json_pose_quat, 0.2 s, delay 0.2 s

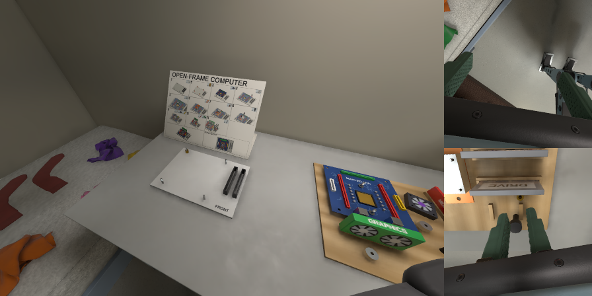R 252 -835 114, 0 0 -100, 95 -31 0, 22. L 358 461 102, -1 0 -100, 0 -100 0, 110. Base. Camera 222 -14 438, 74 -13 -66, -17 -99 0
{"right": {"position": [0.252, -0.835, 0.114], "rotation": [0.002, -0.810, -0.586, 0.000], "gripper": 0.022}, "left": {"position": [0.358, 0.461, 0.102], "rotation": [0.002, 1.000, 0.000, -0.004], "gripper": 0.110}, "base": [0.000, 0.000, 0.000]}

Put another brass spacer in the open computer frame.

{"right": {"position": [0.252, -0.836, 0.109]}, "left": {"position": [0.358, 0.460, 0.102]}}
